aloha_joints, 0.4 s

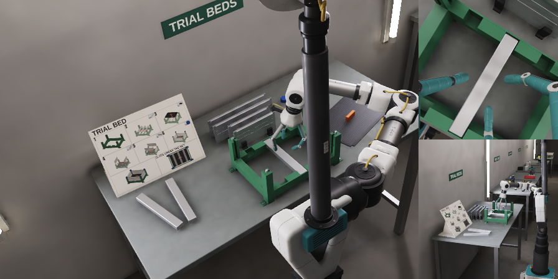R joints 94 69 -80 108 -92 87 -52, 524 -287 116, 22 7 -97, 2 -100 -7, 66, tips 0 -44 200, 32 19 199, -33 19 199. Torso joints 306. Base. Camera -566 518 1368, 69 -31 -66, -51 -85 -14
[1.643, 1.210, -1.402, 1.892, -1.605, 1.517, -0.900, 0.38, 0.000, -0.044, 0.200, 0.032, 0.019, 0.199, -0.033, 0.019, 0.199, 0.306, 0.000, 0.000, 0.000]

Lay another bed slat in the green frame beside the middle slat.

[1.779, 1.114, -1.343, 1.969, -1.591, 1.524, -0.778, 0.46, 0.000, -0.047, 0.200, 0.040, 0.023, 0.199, -0.040, 0.023, 0.200, 0.305, 0.000, 0.000, 0.000]
